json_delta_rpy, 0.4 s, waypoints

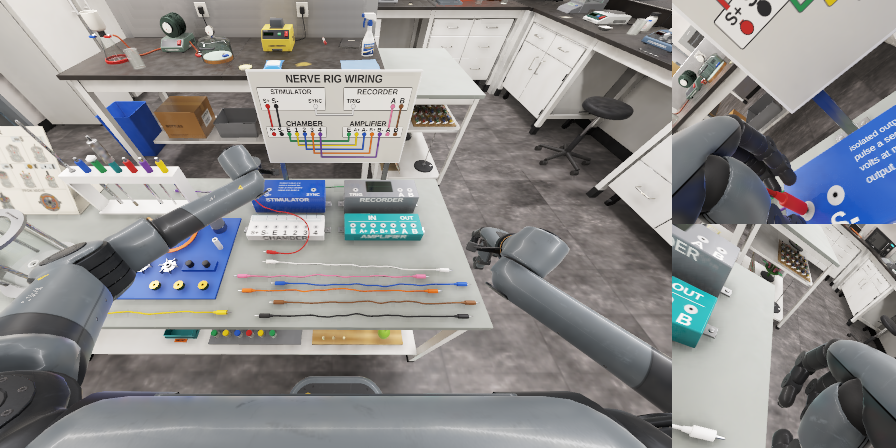R 446 -377 112, -1 0 -100, 93 -37 0, 9, tips 17 28 107, 26 64 109, 6 44 75, -13 40 67. L 730 270 121, 11 13 -99, -98 -16 -13, 27, tips 16 -25 124, 25 -69 125, 6 -68 124, -13 -40 66. Base. Head 0 52. Camera 126 0 662, 62 0 -79, 0 -100 0

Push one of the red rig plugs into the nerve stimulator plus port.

{"right": {"position": {"x": -0.3, "y": 0.0, "z": 0.1}, "thumb": {"thumb_x": 0.0, "thumb_y": 0.2, "thumb_z": 0.0}, "index": {"index_x": 0.3, "index_y": 0.0, "index_z": 0.0}, "middle": {"middle_x": 0.0, "middle_y": -0.1, "middle_z": -0.3}, "ring": {"ring_x": 0.0, "ring_y": 0.0, "ring_z": 0.1}}, "left": {"position": {"x": -0.8, "y": 0.0, "z": -0.2}, "rotation": {"roll": 0.0, "pitch": -0.1, "yaw": 0.0}, "grip": 0.20, "thumb": {"thumb_x": 1.0, "thumb_y": -5.0, "thumb_z": 0.0}, "index": {"index_x": -0.5, "index_y": 5.0, "index_z": 0.0}, "middle": {"middle_x": 0.0, "middle_y": 4.0, "middle_z": 0.0}, "ring": {"ring_x": -0.3, "ring_y": 0.6, "ring_z": -0.7}}}
